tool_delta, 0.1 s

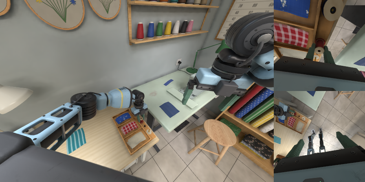R 231 240 214, 0 100 0, 97 0 -23, 110. L 32 613 390, 13 97 -22, 84 1 55, 28. Base. Camera 652, 0 65 76, 100 0 0

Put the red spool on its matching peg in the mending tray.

R500500500 L500500500500500500513 B500500500
